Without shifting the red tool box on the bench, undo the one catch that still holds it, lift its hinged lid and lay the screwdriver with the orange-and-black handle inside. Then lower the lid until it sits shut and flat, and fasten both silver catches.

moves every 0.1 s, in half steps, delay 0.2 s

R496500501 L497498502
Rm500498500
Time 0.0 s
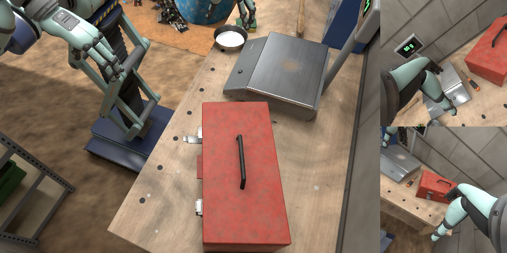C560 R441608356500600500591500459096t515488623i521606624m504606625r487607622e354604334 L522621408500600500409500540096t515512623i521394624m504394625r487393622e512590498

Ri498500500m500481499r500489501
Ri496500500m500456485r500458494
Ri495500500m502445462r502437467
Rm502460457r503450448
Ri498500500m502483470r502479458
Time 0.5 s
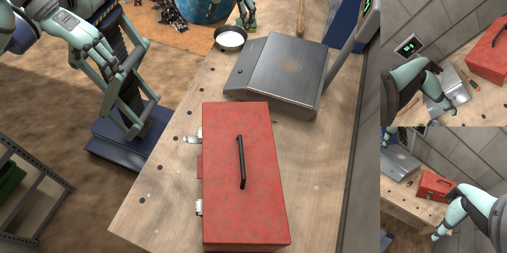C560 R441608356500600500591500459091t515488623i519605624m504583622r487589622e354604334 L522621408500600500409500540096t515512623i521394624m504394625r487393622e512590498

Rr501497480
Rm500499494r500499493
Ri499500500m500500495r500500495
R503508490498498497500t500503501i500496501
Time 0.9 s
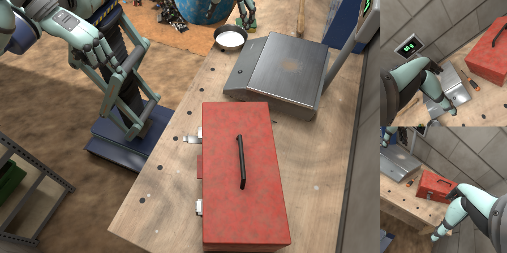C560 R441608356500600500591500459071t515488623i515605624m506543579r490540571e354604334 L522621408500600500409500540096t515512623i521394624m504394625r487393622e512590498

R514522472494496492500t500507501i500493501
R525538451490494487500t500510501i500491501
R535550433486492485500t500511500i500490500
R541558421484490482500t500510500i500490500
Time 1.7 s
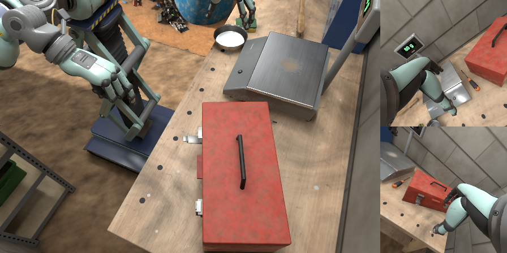C560 R452621338514598489593483467047t515504624i515589625m506543574r490540566e341600341 L522621408500600500409500540096t515512623i521394624m504394625r487393622e512590498

R547566417484490479500t500502500i500497500m501500500r500500499
R549568415484490479500i500503500m500500501
R547566417483490480500m500500501r500500501
R548566418483490480500
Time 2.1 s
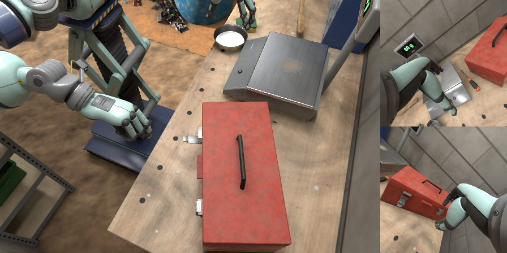C560 R464635320528594480592467477029t515516624i516577625m506543573r490540565e342600340 L522621408500600500409500540096t515512623i521394624m504394625r487393622e512590498

R548566418482488479500
R546564425483490480500
R539556435485492484500
R531544451490492487500
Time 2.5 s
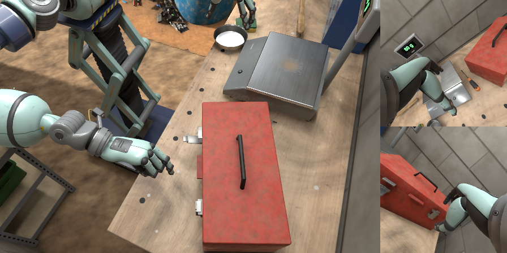C560 R475648301543586472587453489039t515510624i515584625m506543574r490540566e350607336 L522621408500600500409500540096t515512623i521394624m504394625r487393622e512590498

R520526470493496490500
R511512482494498495500
R506508485495500496500
R506504491
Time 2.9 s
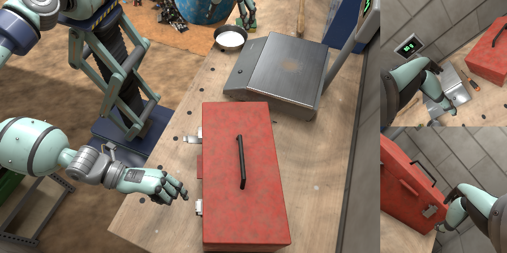C560 R483658290552579468583444497039t515510624i515584625m506543574r490540566e359614333 L522621408500600500409500540096t515512623i521394624m504394625r487393622e512590498

R500502497499500498500
hold
hold
hold
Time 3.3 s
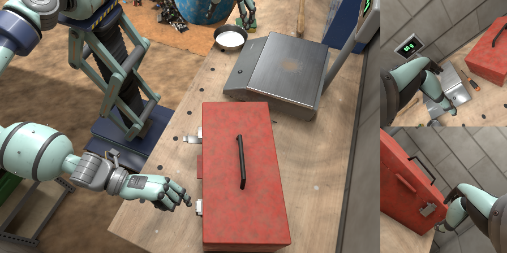C560 R484659287553578466582443498039t515510624i515584625m506543574r490540566e361616332 L522621408500600500409500540096t515512623i521394624m504394625r487393622e512590498

hold
hold
R495496506
R496496508
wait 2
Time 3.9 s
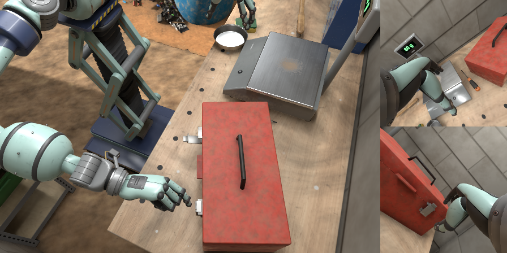C560 R484659287553578466582443498039t515510624i515584625m506543574r490540566e361616332 L522621408500600500409500540096t515512623i521394624m504394625r487393622e512590498

hold
R508506511
R519514518500498500500
R524518519
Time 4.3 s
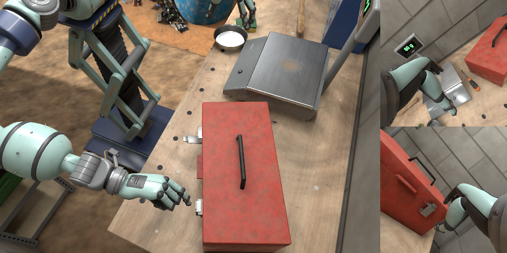C560 R484659287553578466582443498039t515510624i515584625m506543574r490540566e361616332 L522621408500600500409500540096t515512623i521394624m504394625r487393622e512590498

R521522514499500498500
R514526512499502496500
R507524510
R503522510499502496500
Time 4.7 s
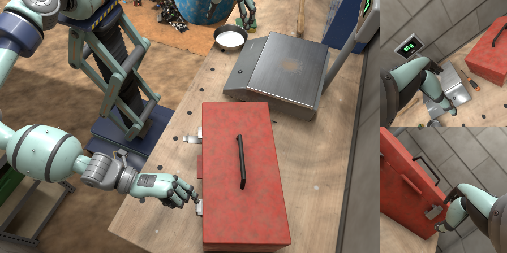C560 R489664289554577467582442500039t515510624i515584625m506543574r490540566e365619332 L522621408500600500409500540096t515512623i521394624m504394625r487393622e512590498

R497520510500502493500
R496520511500502490500
R496516511500500487500
R497514510500500483500e518558511
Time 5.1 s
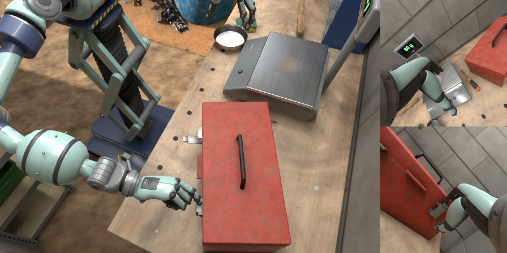C560 R490668289558575467579439499039t515510624i515584625m506543574r490540566e366625332 L522621408500600500409500540096t515512623i521394624m504394625r487393622e512590498

R496514508499500478500i500499501e516570515
R493522508500502477500e521566514
R493518508500502483500
R495514506498502491500i500498500
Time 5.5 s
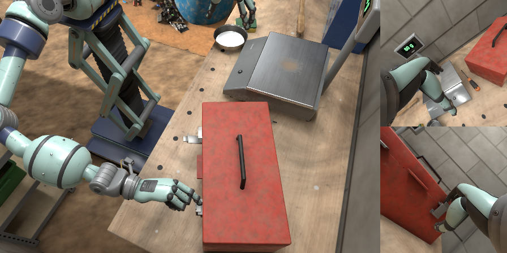C560 R491671289567566467570429499040t515510624i515586625m506543574r490540566e365633334 L522621408500600500409500540096t515512623i521394624m504394625r487393622e512590498

R496510505500500497500
Ri500496500
Ri500495501
Ri500495501
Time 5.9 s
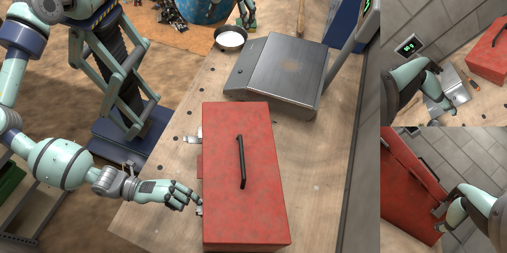C560 R491672289571561466565424499041t515509624i515587625m506543574r490540566e365637335 L522621408500600500409500540096t515512623i521394624m504394625r487393622e512590498

R495508506500502500500i500494501
R496512505501502494500
R498516504500500490500i501493501
R498518504500500487500
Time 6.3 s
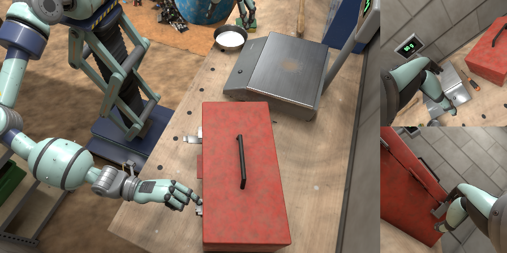C560 R491672289572561466564423499041t515509624i514587625m506543574r490540566e365637335 L522621408500600500409500540096t515512623i521394624m504394625r487393622e512590498

R498518504499500486500
R498510504499500488500
R499508506500500493500
hold
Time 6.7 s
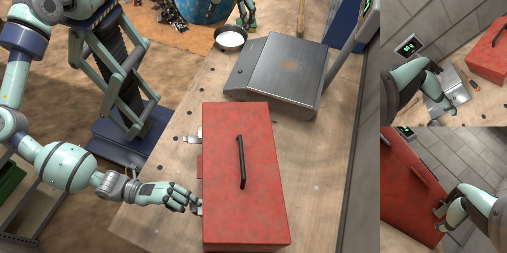C560 R491674289578553466556417499040t515509624i515585626m506543574r490540566e367641337 L522621408500600500409500540096t515512623i521394624m504394625r487393622e512590498

hold
R485494504501500512500
R472488503501500522500
R458496504501500524500i501494500
